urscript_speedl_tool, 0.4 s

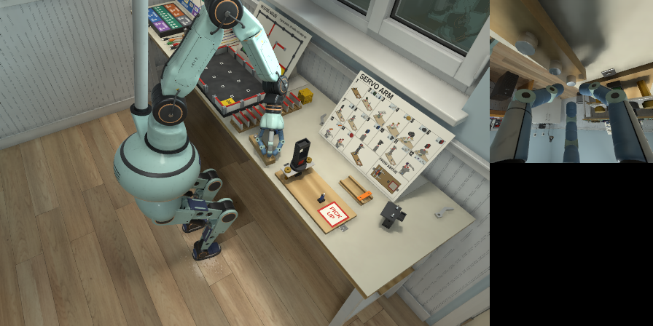R 112 928 875, -5 81 -58, 83 -29 -48, 29, tips 0 -22 147, 19 11 146, -19 11 147. Base. Camera 1734, 1 75 66, 100 -2 0

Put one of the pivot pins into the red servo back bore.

speedl(in_tool([0.015, -0.007, 0.022, 0.00, 0.00, 0.00]), a=5)
rq_move(205)
set_thumb([0.000, 0.008, -0.001])
set_index([-0.006, -0.004, -0.001])
set_middle([0.007, -0.004, 0.000])
set_base([0.000, 0.000, 0.000])
